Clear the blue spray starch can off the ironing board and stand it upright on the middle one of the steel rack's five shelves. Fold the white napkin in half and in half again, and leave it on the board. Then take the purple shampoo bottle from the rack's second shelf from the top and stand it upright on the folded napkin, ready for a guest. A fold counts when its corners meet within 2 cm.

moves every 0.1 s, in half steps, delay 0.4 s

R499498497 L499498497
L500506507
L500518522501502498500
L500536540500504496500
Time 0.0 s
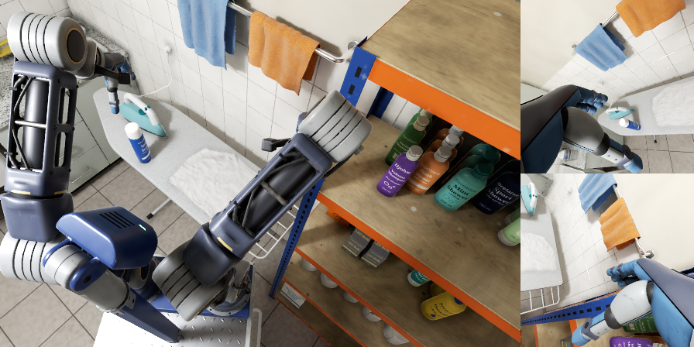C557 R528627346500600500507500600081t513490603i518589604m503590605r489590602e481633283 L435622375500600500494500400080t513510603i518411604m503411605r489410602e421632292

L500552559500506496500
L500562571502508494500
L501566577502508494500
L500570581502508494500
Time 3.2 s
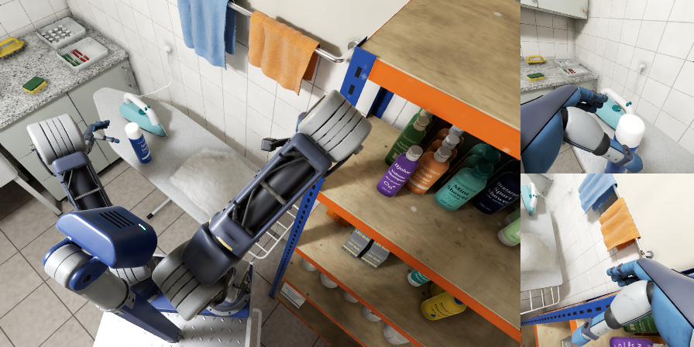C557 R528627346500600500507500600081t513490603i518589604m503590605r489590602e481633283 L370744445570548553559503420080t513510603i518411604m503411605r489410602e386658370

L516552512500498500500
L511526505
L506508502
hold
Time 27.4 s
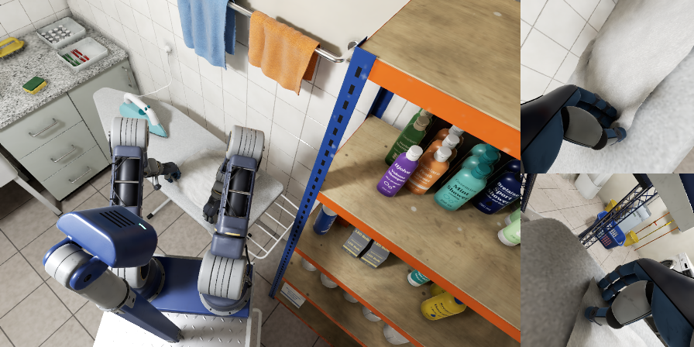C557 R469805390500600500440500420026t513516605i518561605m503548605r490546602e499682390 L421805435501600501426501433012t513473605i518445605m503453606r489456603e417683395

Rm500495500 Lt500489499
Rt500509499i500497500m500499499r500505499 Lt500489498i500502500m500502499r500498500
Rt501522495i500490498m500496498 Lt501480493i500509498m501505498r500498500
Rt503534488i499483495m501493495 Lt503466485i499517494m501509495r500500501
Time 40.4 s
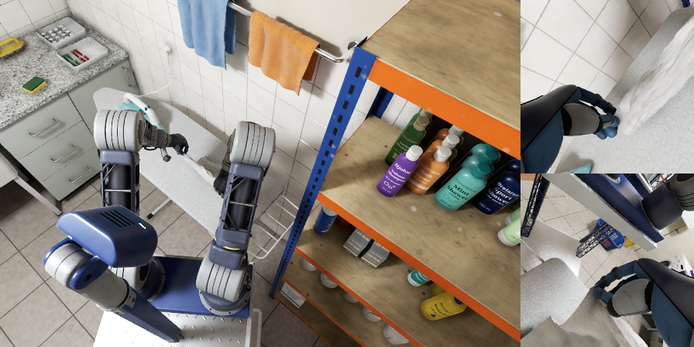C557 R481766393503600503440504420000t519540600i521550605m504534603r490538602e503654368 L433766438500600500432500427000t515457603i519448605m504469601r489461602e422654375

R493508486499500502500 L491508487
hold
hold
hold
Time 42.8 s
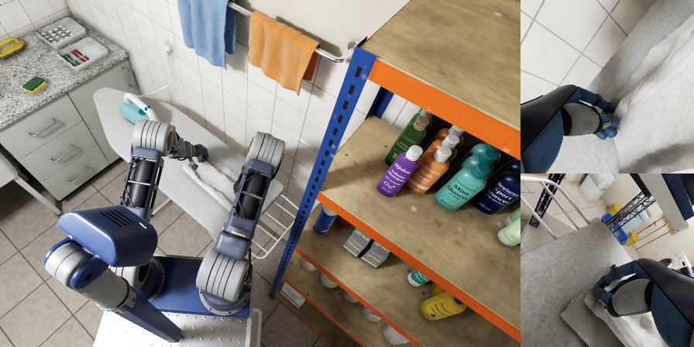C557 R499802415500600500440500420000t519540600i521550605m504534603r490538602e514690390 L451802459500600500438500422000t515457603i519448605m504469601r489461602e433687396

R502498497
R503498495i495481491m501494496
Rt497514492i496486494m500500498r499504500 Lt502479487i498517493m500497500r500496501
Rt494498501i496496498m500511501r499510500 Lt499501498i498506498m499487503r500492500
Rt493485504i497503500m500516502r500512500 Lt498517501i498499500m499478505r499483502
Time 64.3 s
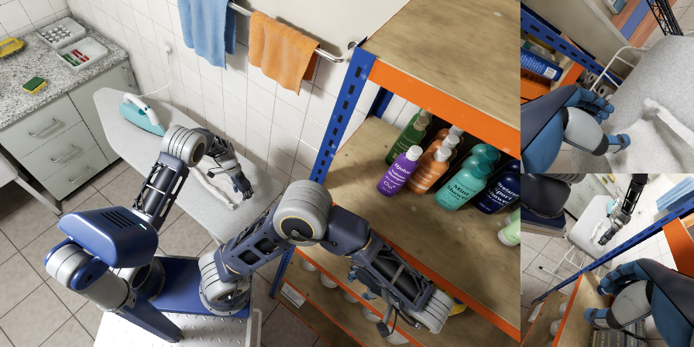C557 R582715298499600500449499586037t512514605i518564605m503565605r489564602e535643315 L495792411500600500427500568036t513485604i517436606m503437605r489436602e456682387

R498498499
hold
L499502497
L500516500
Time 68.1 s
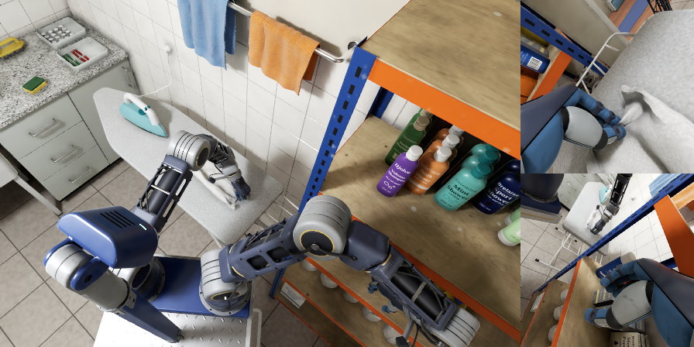C557 R590716294500600500455500589037t512514605i518564605m503565605r489564602e539646312 L495805413500600501427499568000t513473604i518462604m504464604r489461602e458692390

L500480496
L499462497
R498498496 L497450498
L498440499
L498432499e500454478
L498428499e500452474
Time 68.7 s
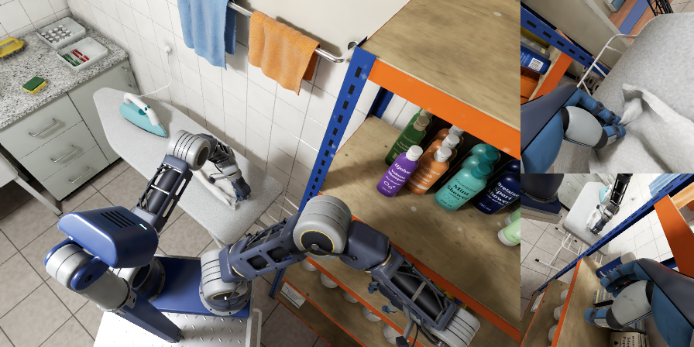C557 R590716294500600500455500589037t512514605i518564605m503565605r489564602e539646312 L496802412500600500427500568000t514473604i518462604m504464604r489461602e457689389

L498426499
L493428503
L486434510
L473460523
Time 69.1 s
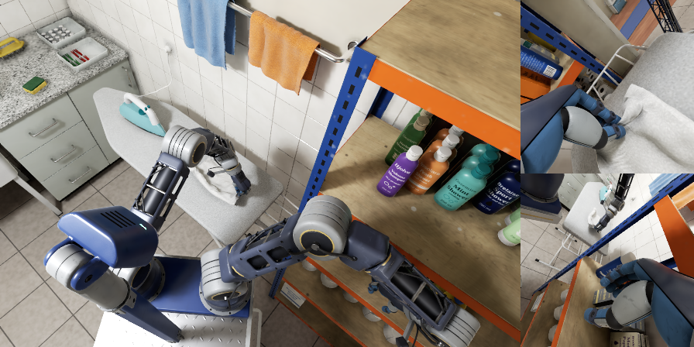C557 R590716294500600500455500589037t512514605i518564605m503565605r489564602e539646312 L496789412500600500427500568000t514473604i518462604m504464604r489461602e456679385

L462486533
L462504530
L473508520
L486504510
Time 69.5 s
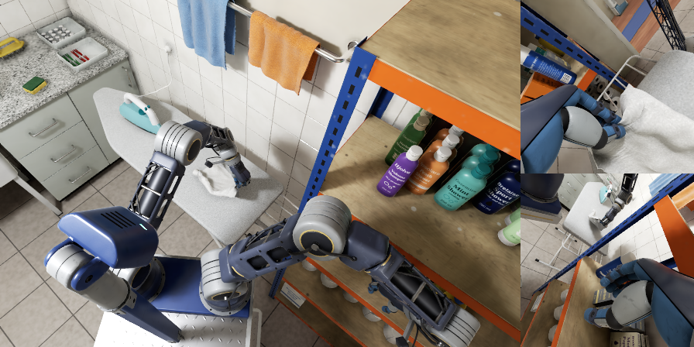C557 R590716294500600500455500589037t512514605i518564605m503565605r489564602e539646312 L494775414500600500427500568000t514473604i518462604m504464604r489461602e453672382

hold
hold
L499500497
hold
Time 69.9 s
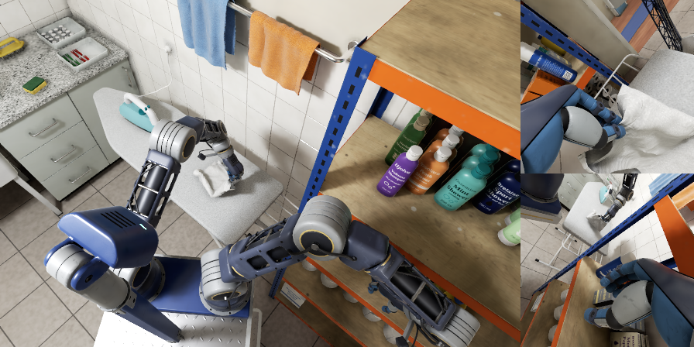C557 R590716294500600500455500589037t512514605i518564605m503565605r489564602e539646312 L487776420500600500427500568000t514473604i518462604m504464604r489461602e450674385

hold
hold
L509506489
L520516480
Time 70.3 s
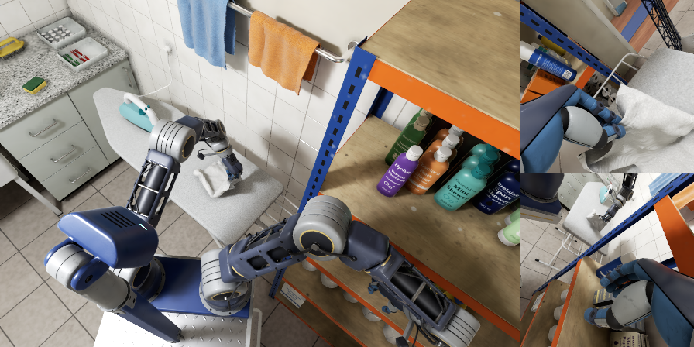C557 R590716294500600500455500589037t512514605i518564605m503565605r489564602e539646312 L487776420500600500427500568000t514473604i518462604m504464604r489461602e450674385

L529524469
L533530464e528510494
L535534463
L533536467
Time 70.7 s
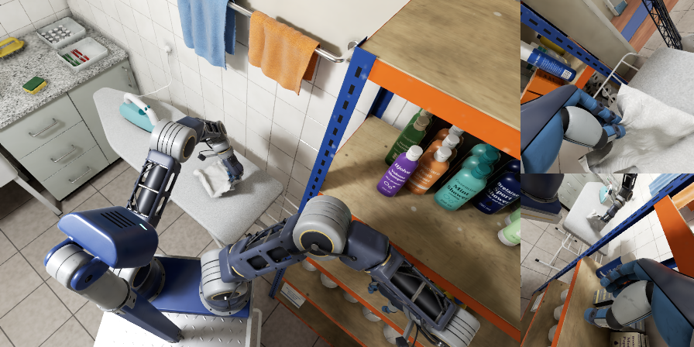C557 R590716294500600500455500589037t512514605i518564605m503565605r489564602e539646312 L489778419500600500427500568000t514473604i518462604m504464604r489461602e451675385

L528538471
L523538475
L521538478
L516538482
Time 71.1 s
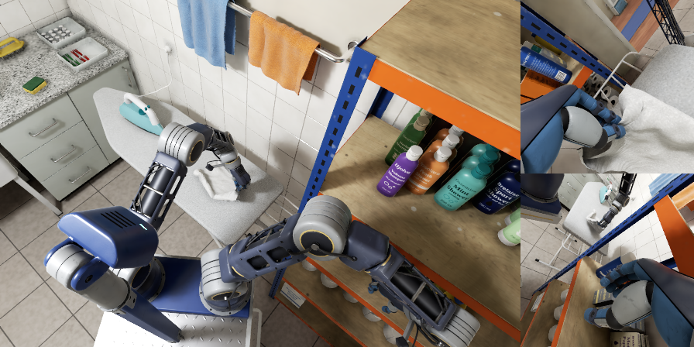C557 R590716294500600500455500589037t512514605i518564605m503565605r489564602e539646312 L497785411500600500427500568000t514473604i518462604m504464604r489461602e457678384

L515538484
L514538485
L511534486
L509526489t503467484m501507496
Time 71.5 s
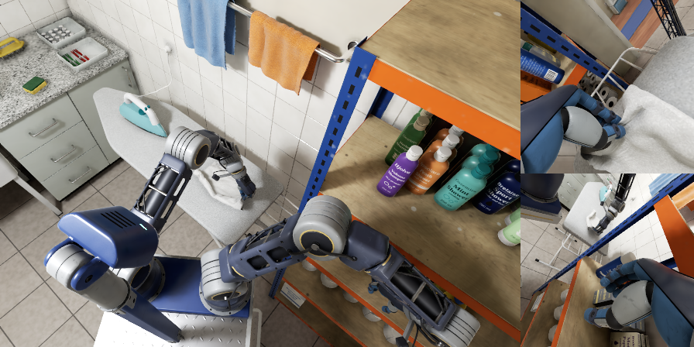C557 R590716294500600500455500589037t512514605i518564605m503565605r489564602e539646312 L502794407500600500427500568000t514473604i518462604m504464604r489461602e460683385

L504514493t502475489i498510494m500500498r500495501
Lt500493497i500493500m500487501r499485502
Lt499506500i500482501m500481501r499483501
Lt499510501i499481501r500485499
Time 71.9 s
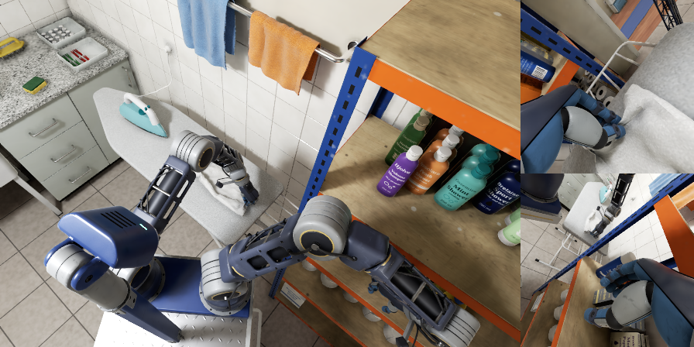C557 R590716294500600500455500589037t512514605i518564605m503565605r489564602e539646312 L504802404500600500427500568000t514473604i518462604m504464604r489461602e462688387

Lt499512502i499485501m500488501r501492498
Lt500505500i499494500r501496499
Li500499500m500497500
hold
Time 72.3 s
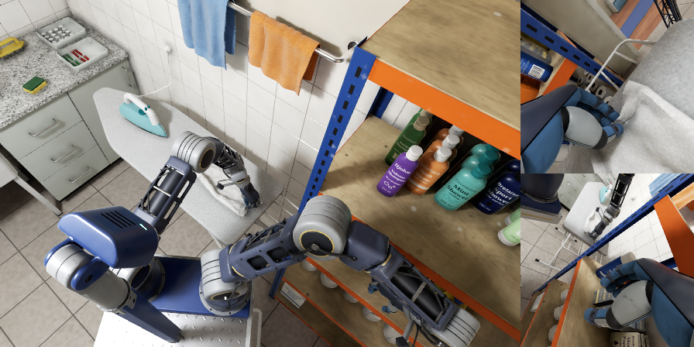C557 R590716294500600500455500589037t512514605i518564605m503565605r489564602e539646312 L505802404500600500427500568010t513472603i518450605m503449605r488447604e462689387

hold
hold
Lt500500501
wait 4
L499496497t500499500i500501500m500501500r500501500
L498480499e505486492
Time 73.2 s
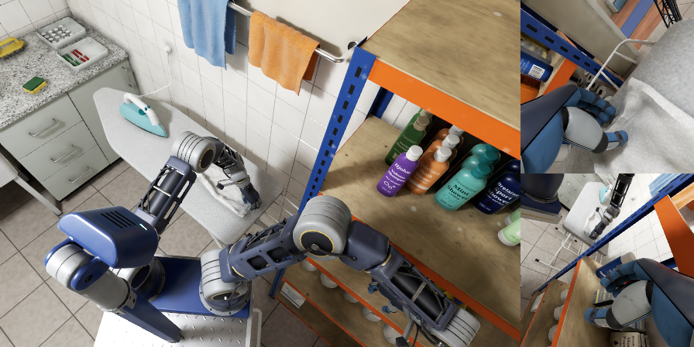C557 R590716294500600500455500589037t512514605i518564605m503565605r489564602e539646312 L505802404500600500427500568026t513480605i518441605m503441605r490441602e462689387

L494462506t500498500r500502500
L482452524t500493498i500504499m500501499
L465456544t500498500i500503500m500503500r500502500
L448472566t500492498i500505499m500502500
L436492580t500500501i500502500m500503500r500502500
L432502587t500493498i500504499
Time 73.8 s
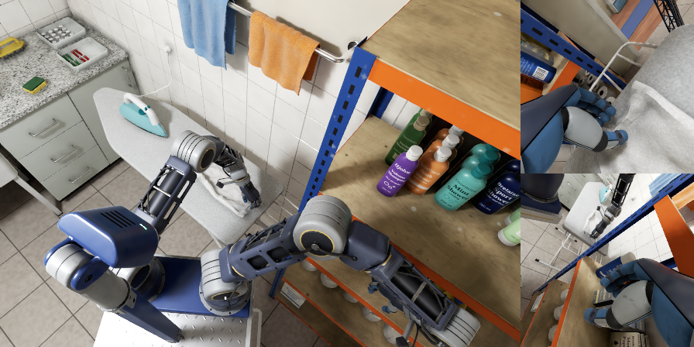C557 R590716294500600500455500589037t512514605i518564605m503565605r489564602e539646312 L504797405500600500427500568023t513478605i518442605m503442605r490442602e461684385

L432500587t500502501i500501501m500502501r500502500e468546532
L430500586t500494499i500503500m500501500
L434504584t500502501i500500501m500502500r500502500
L439512577
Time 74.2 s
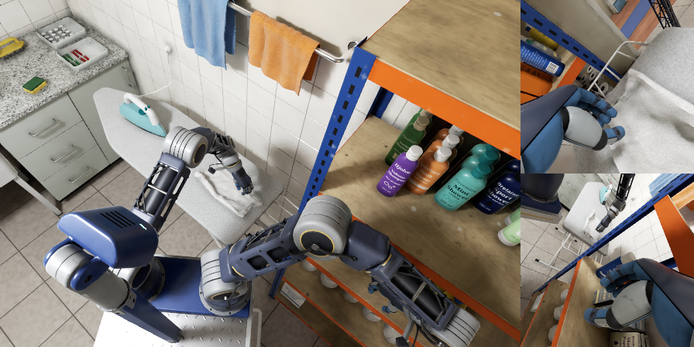C557 R590716294500600500455500589037t512514605i518564605m503565605r489564602e539646312 L492793421500600500427500568014t513473604i518446605m503445605r490445602e453688391

L447524564i500499500
L463538543
L479546522t500501500
L492540509
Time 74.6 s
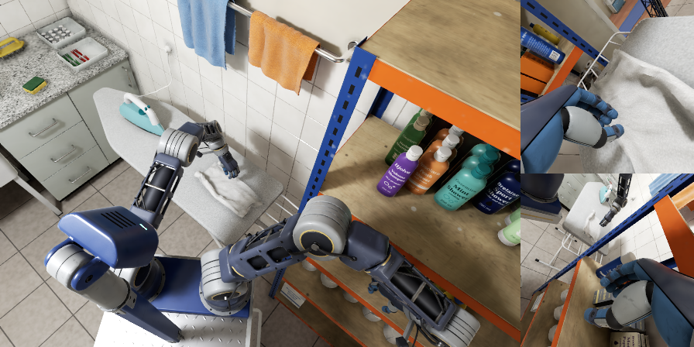C557 R590716294500600500455500589037t512514605i518564605m503565605r489564602e539646312 L478794440500600500427500568010t513471604i518448605m503447605r490447602e446701398

L495528504
L492512502
L488502504
L484502506
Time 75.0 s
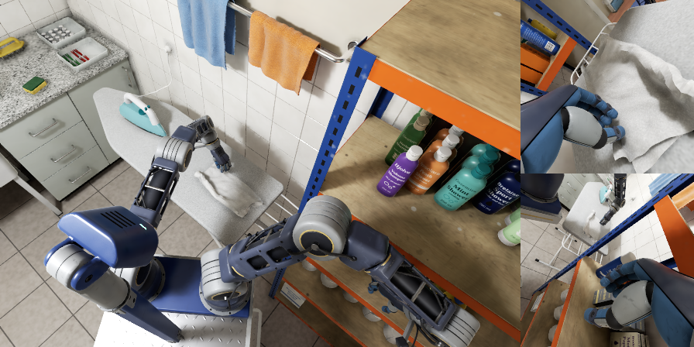C557 R590716294500600500455500589037t512514605i518564605m503565605r489564602e539646312 L471802448500600500427500568012t513473604i518448605m503448605r490447602e442715401

L481502507
L480502506t499501500
L480502506i500501500
L481502507t500502501
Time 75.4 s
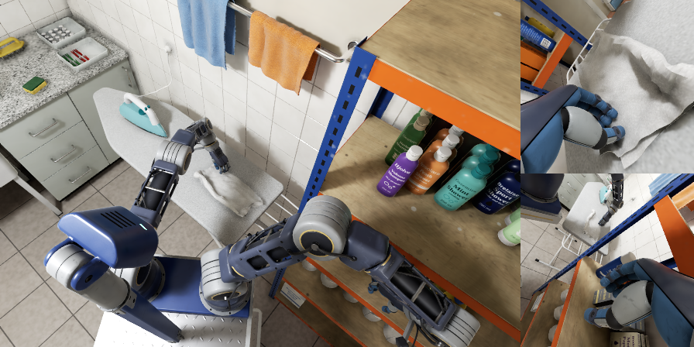C557 R590716294500600500455500589037t512514605i518564605m503565605r489564602e539646312 L470805449500600500427500568012t513473604i518447605m503448605r490447602e440718401

L484502506t500502501m500499501
L489502502
L493502500i500502500
hold
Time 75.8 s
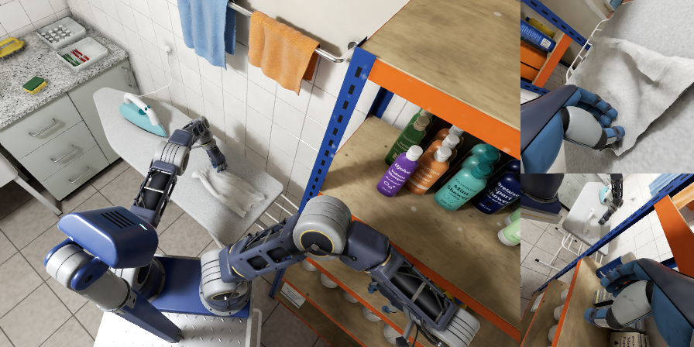C557 R590716294500600500455500589037t512514605i518564605m503565605r489564602e539646312 L466805451500600500427500568013t512473604i518447605m503448605r490447602e438720402

Lt500503500i500501500
hold
L497492498
L497476498
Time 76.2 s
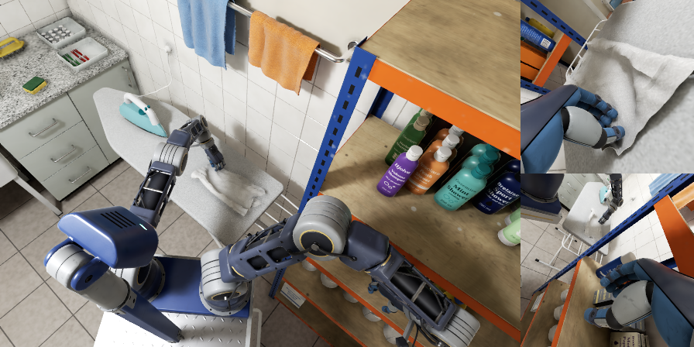C557 R590716294500600500455500589037t512514605i518564605m503565605r489564602e539646312 L465805452500600500427500568012t512473604i518448605m503447605r490447602e437721402

L500456496t500500501m500501500
L506440494t500501500i500498500m500499499r500499500
L525444483i500497500r500498500e525442490
L550460466t500499500i500499500m500499500r500499500
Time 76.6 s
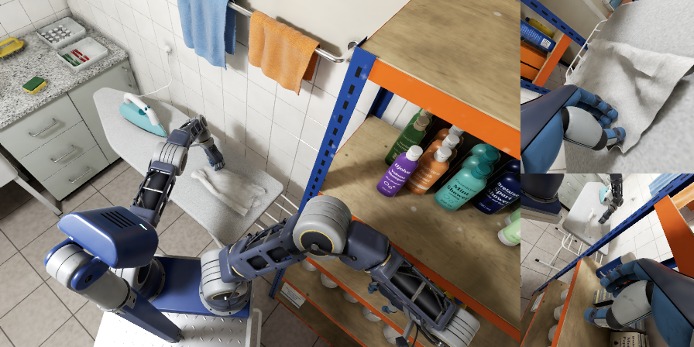C557 R590716294500600500455500589037t512514605i518564605m503565605r489564602e539646312 L464803452500600500427500568014t512475604i518449605m503447606r490447602e437718402

L572476454t500502500i500497500m500497500r500497500
L580486449t500501500i500499500m500499500r500499500
L585492445t500504500i500495500m500496500r500496500
L586496444t500501500i500499500m500499500r500499500
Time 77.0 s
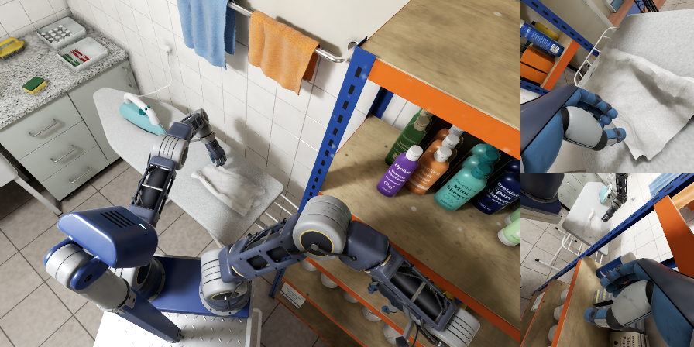C557 R590716294500600500455500589037t512514605i518564605m503565605r489564602e539646312 L470792449500600500427500568016t512476605i518447605m503446605r490446602e442706399

L585496445t500505500i500495500m500495500r500495500
L585494445t500501500i500499500m500499500r500499500
L581494448t501505500i500495500m500495500r500495500e548486474
L576496452t501501500i500499500m500499500r500499500e544492476
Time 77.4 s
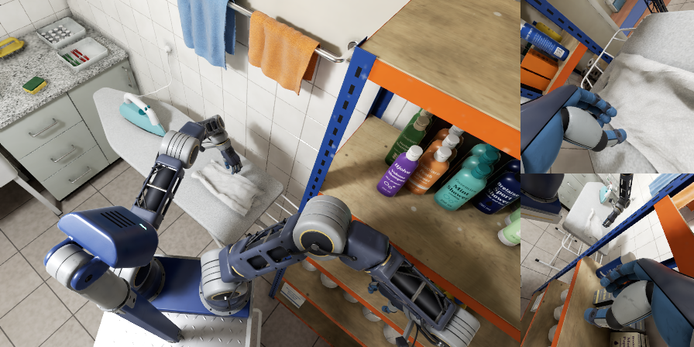C557 R590716294500600500455500589037t512514605i518564605m503565605r489564602e539646312 L488791438500600500427500568022t512478605i518443605m503443605r490443602e452697395

L561498461t500504500i500496500m500497500r500496500e535496479
L542496472i500498500m500498500r500498500
L522496484
Lt500501500
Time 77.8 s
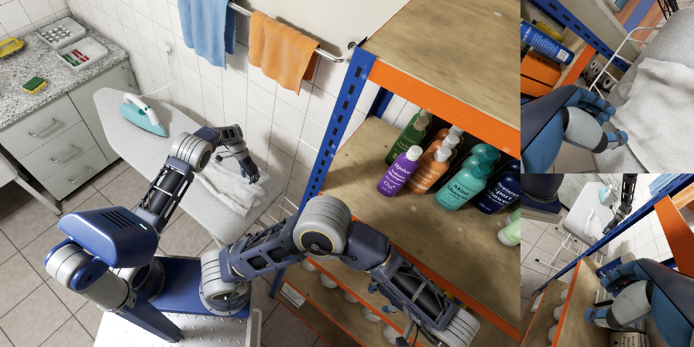C557 R590716294500600500455500589037t512514605i518564605m503565605r489564602e539646312 L506790427500600500427500568029t513481605i518439606m503439605r489439602e461694389

hold
hold
hold
hold
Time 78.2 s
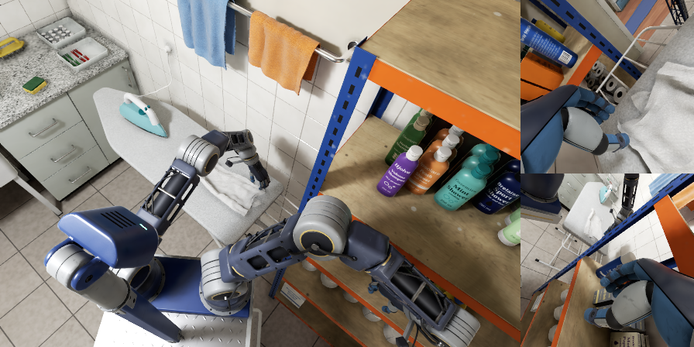C557 R590716294500600500455500589037t512514605i518564605m503565605r489564602e539646312 L513790423500600500427500568034t512484605i518438606m503437605r489437602e465694387

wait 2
L483506489t500498500i500501500r500503500
L467514477t501492498i500505499m500502499r500506500
L455522466t500495500i500505500m500505500r500505500
L451526461t500496500i500505500m500510500r500506500
L456530465i500504500m500504500r500505500
L465532470t500497500i500505500m500505500r500504500
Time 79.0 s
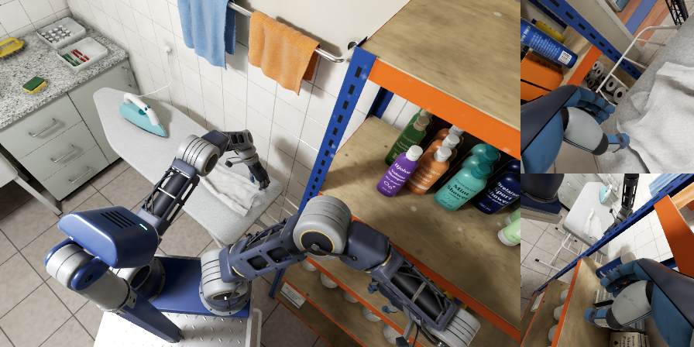C557 R590716294500600500455500589037t512514605i518564605m503565605r489564602e539646312 L510791421500600500427500568032t512483605i518438606m503437605r489439602e463692387

L477532480t500496500i500504500
L489530491t500498500i500501500m500501500e504518505
L496526495t501491497i500505498m500503499
L496522495t500498500i500501500m500501500
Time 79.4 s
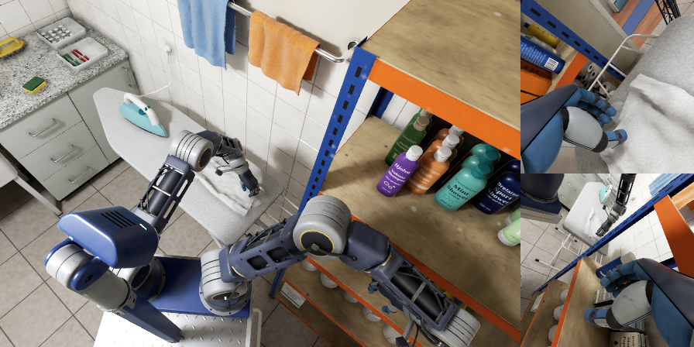C557 R590716294500600500455500589037t512514605i518564605m503565605r489564602e539646312 L501797414500600500427500568020t513478604i518445605m503445605r489446602e459689388

L490512489t500493498i500504499m500502499
L486502484t501487496i499508498m500504499r500505500
L482500479t501486495r500506500
L481498478t501492497
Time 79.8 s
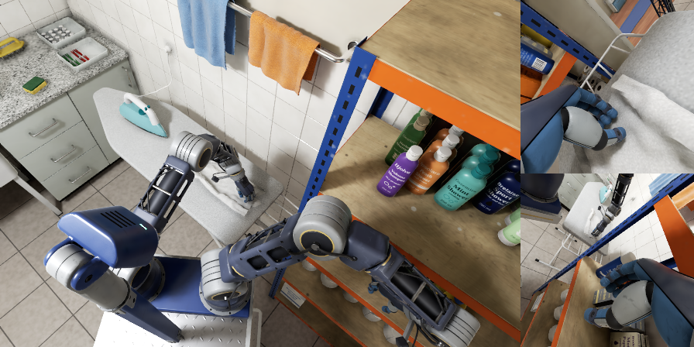C557 R590716294500600500455500589037t512514605i518564605m503565605r489564602e539646312 L499804412500600500427500568010t513472603i518449604m503448605r489447602e460693390

L482498476t499511504i501493502m500496502r500497500
L482498479i501492502
L484498480i501491502
L484498480m500497501
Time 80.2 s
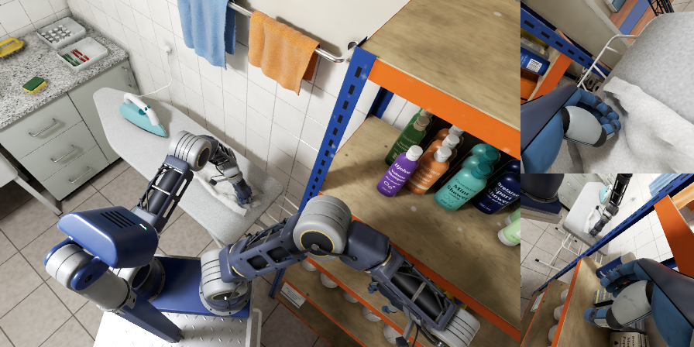C557 R590716294500600500455500589037t512514605i518564605m503565605r489564602e539646312 L496805409500600500427500568000t513462601i517454604m503452604r489452602e458691390

L490490486t500504500i501496501
L496488495t500503500
Lt500501500i500501500m500500499
Li499503499
